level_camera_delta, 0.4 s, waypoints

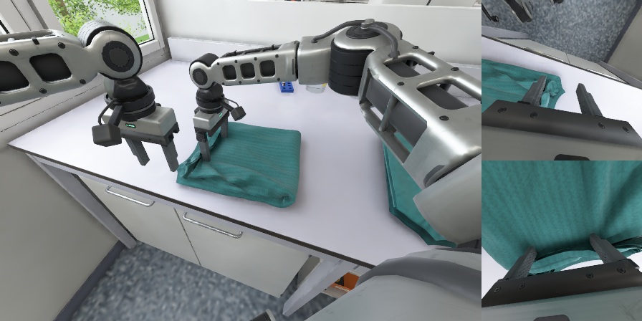R -73 362 432, 0 100 0, -37 0 -93, 104. L -173 281 281, -1 100 0, -97 -1 24, 60. Base. Head -24 45. Camera 392, 0 70 71, 100 0 0

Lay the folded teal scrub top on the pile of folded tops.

R497472507500512500497 L500500500500500500500 B500500500
